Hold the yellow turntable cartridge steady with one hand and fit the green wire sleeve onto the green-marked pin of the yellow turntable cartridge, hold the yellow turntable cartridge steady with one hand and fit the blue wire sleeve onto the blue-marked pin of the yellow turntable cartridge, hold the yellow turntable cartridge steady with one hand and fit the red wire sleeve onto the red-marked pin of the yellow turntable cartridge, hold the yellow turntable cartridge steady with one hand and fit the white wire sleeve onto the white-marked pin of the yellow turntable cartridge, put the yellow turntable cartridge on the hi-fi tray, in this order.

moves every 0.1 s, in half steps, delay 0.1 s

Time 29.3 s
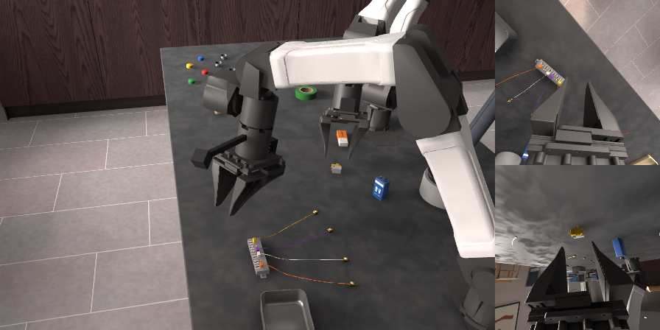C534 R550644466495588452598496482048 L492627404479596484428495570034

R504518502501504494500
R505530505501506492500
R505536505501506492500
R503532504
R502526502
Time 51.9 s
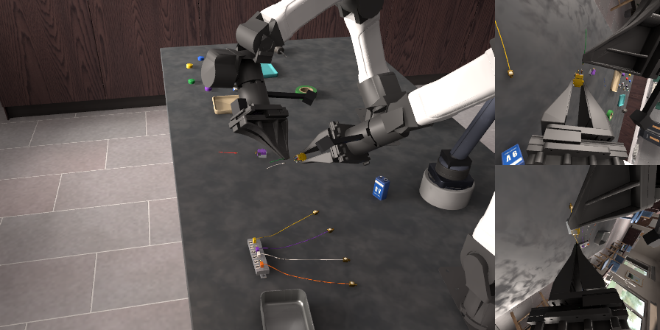C534 R520626440529567432542427446001 L531625446432560541478429567016

R512498498
hold
hold
R506492499
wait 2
R508494499500500498500
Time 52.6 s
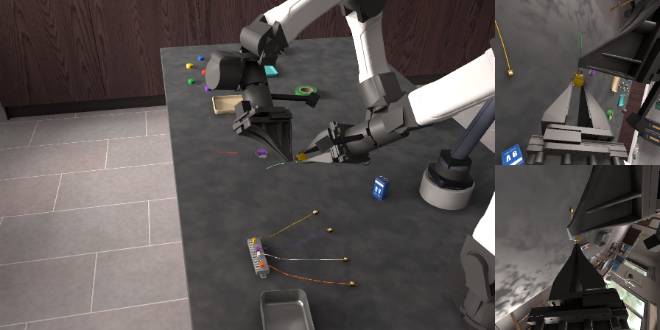C534 R521627440529567432542427446002 L531625446432560541478429567016

R512494502 L497494496502498502500
R521496507503500494500 L491492491501494504500
R529498512505498491500 L486488486501492506500
R538500515508498485500 L479484477501488510500
R548502518510498481500 L472478470500482512500
R552502521513498477500 L468476466500480514500
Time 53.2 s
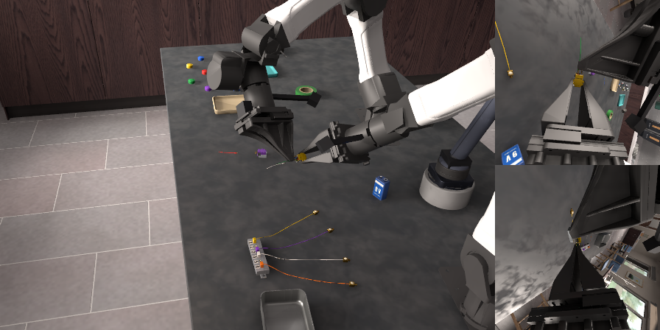C534 R523627441529568432542427446002 L531625446431560541478429567016

R556502521515498476500 L466472463500478514500
R556502521 L464472463
R552500519513498475500 L468474466500480514500
R531498510506500485500 L482484480501490508500
R510494499501500496500 L495494493502498502500
R506494499498500498500 L497496496502498502500
hold
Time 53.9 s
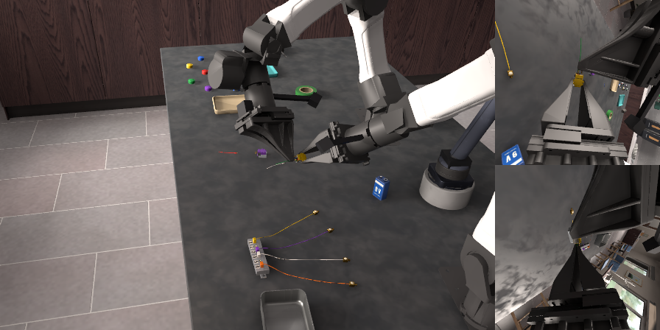C534 R522627440528568432543428446002 L531625446432560542478429566016

R510494501 L497496494
hold
R510494501501500496510
R508494501500500498506 L499496496502498502500
R504496501 L498498498502500500500
R501498496
R497500492501498496500
R495502491
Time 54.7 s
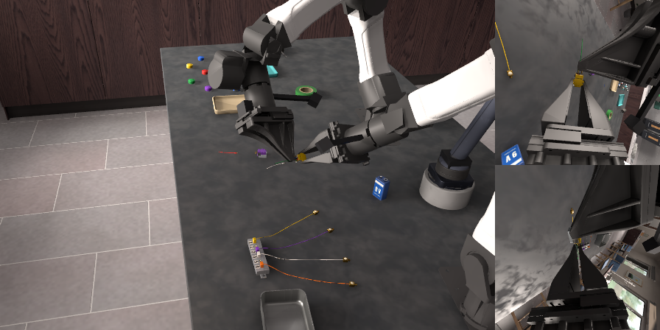C534 R522627440528568432543428446005 L531625446432560542478429566016

hold
hold
hold
R502502496498500498497
hold
hold
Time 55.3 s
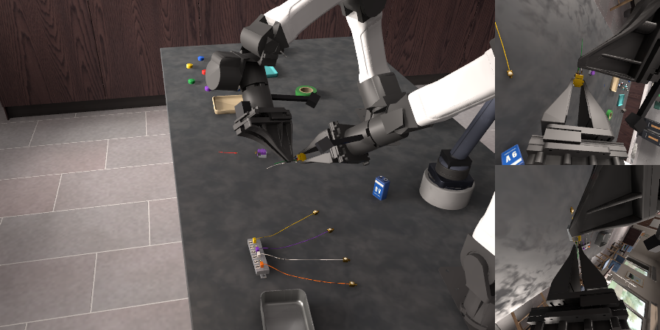C534 R521627440528568432542428445000 L531625446432560542478429566016

hold
R508502499501498496500 L497496494500498502500
R518502504503498492500 L491494489499494504500
R529500510506498489500 L484488484499490508500
R544500518510498481500 L477482475499486510500
R552500521513498477500 L472476470498482514500
R554500521513498477500 L468474466498480514500
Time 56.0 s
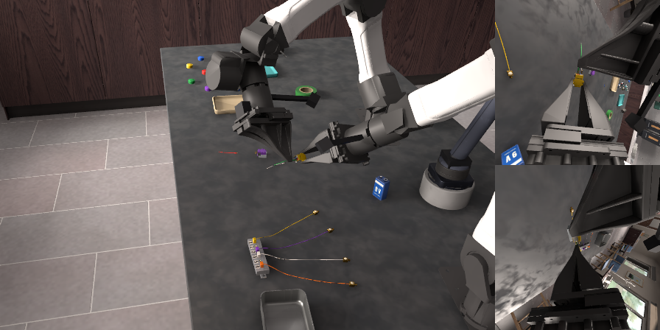C534 R522627440529568433542428445000 L531625446432560541477429566016

R556500521513498475500 L468472464
hold
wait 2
R531500512506498487500 L482480482501490508500
R510500503501500496508 L495488495501498504500
R506500503500500498500 L497490496502498502500
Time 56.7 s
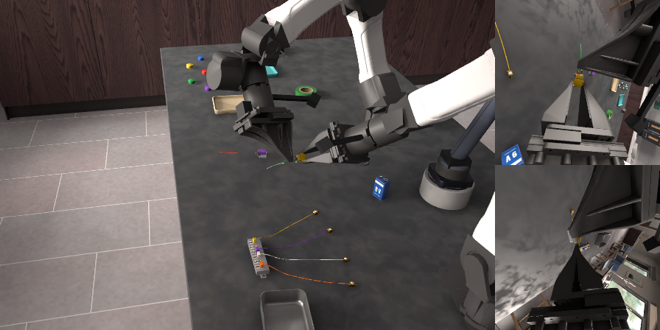C534 R522627440529568432543428446000 L531625446432560542478429566016

L497490496502498502500
hold
R511498506
R504490513
R497482522
R484470542504498501500
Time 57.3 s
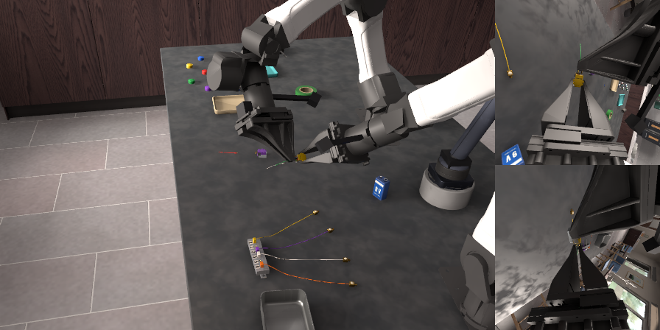C534 R522627441529568432542428445006 L531625446432560542478428566016

R475466567508498503506
R478478592515494510500
R488498607524488515500 L495490489502498502500
R496512610530484518500 L493490489508502503500
R494514608530482520500 L493492491514510504500
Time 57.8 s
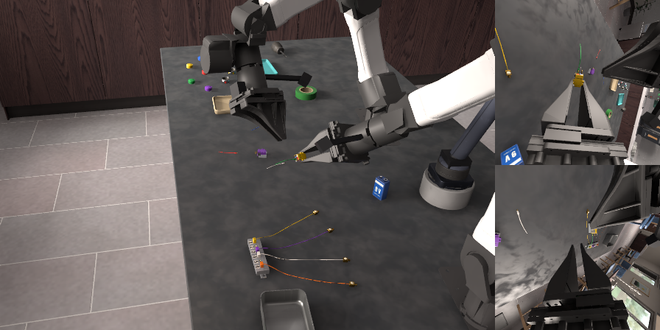C534 R518624458528576441548436440012 L531624446432560543478428566016

R496514608530484520500 L493496495520518505500
R498518611530484518500 L494496499526526505500
R498520611530484518500 L494494499529530508500
R496520610530484518500 L496494499531532508500
R496516612530484520500 L498502500528530506500
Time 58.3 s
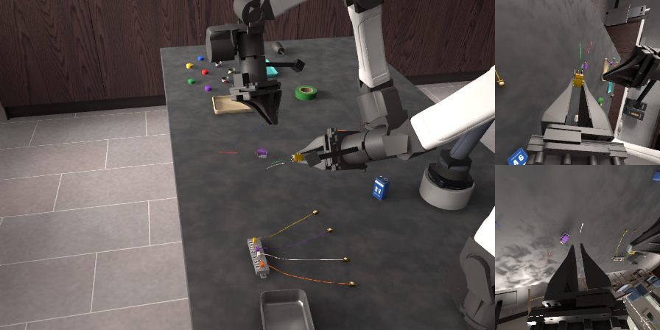C534 R516630483521592466565461435012 L529624445438548562491417555016

R493514614530484520500 L500508502522524503500
R494514612530484518500 L500510502516518502500
R493518604528486516500 L498508500510514501500
R498536580523490511500
R500554550516492504500
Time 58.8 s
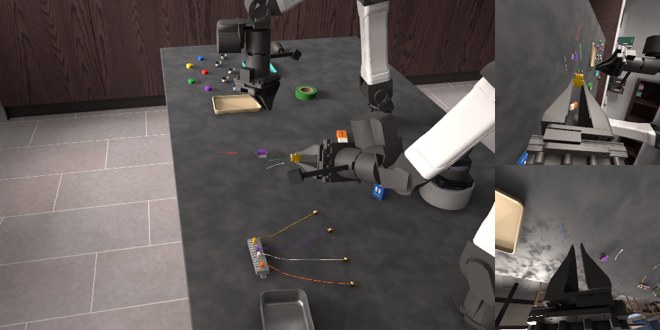C534 R514635510509599492577488437012 L528624446450534580503408540016

R499560520 L502508498500502500500
R498556500
R497548496
R499540494
R501526496
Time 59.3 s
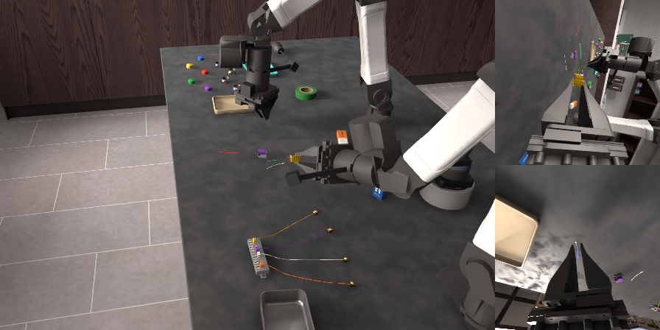C534 R513646515507600499579494439012 L529624446452533581503408539016

hold
hold
hold
R497506496
R491506491
R487506490
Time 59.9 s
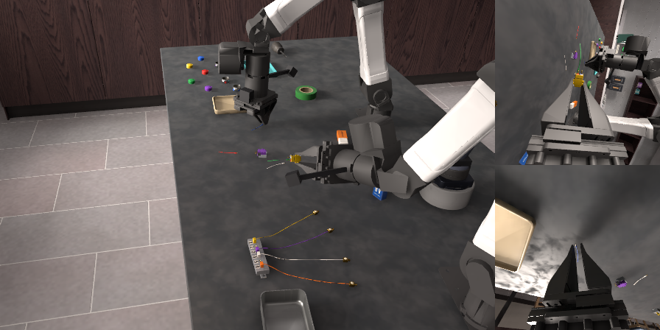C534 R512649514507600499579493440012 L528624446451533581503408539016

R487502492
R488500496
R492502497
R500512498502500496500
R504518499503500492500
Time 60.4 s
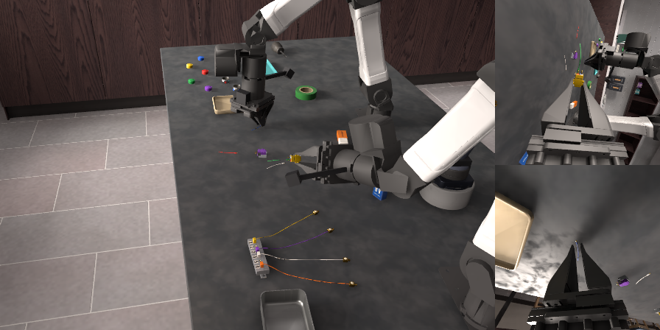C534 R510649513508600499579493440012 L528624446451533581503408539016

R504516501
hold
hold
R504518499501500496497
R504518499501500496497
R502518500501500496497
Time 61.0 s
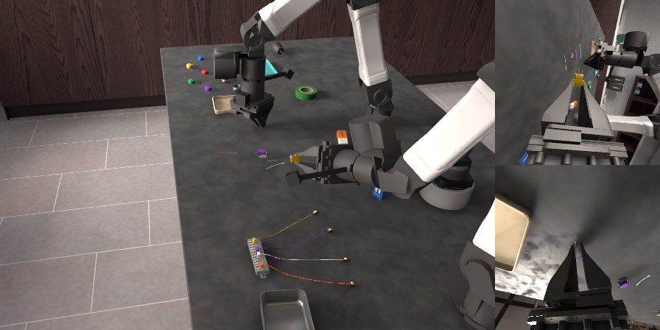C534 R511650513509600500579492440008 L528624446451533581503408539016

hold
R504518501501500496497
hold
hold
R502518500501500496505
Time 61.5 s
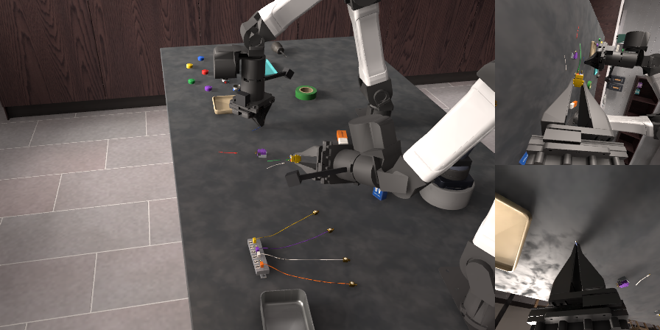C534 R511650513509600500579492439001 L528624446451533581503408539016

hold
hold
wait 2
R498474500500500500500
R495436495498502502500
R492426465485510494500
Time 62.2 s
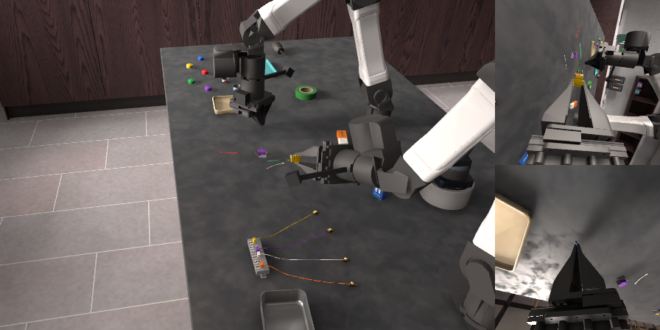C534 R511647513511599500579491439002 L528624446451533581503408539016

R493440427472520486500
R495458399460528479500
R498472387455530472500
R497478383453532470500
R497478383453532472500
